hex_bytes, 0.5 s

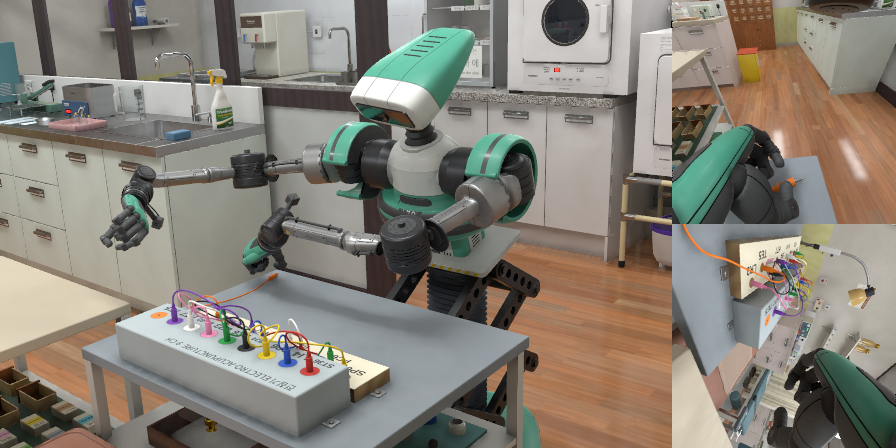R -514 500 1607, -60 43 -68, 75 1 -66, 12, tips 17 27 107, 18 66 107, 6 43 74, -10 40 66, -22 39 59. L -193 647 1842, 26 84 47, 88 0 -48, 9, tips 17 -30 106, 18 -64 108, 6 -44 74, -10 -41 66, -22 -39 60. Base. Camera 676, -1 28 96, 100 5 0

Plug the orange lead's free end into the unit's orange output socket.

800800800800800800DFC8008008008008008008008008008008008008008008007847FE89D80F8077E6E8C800800800800800800800800800800800800800800800800800800
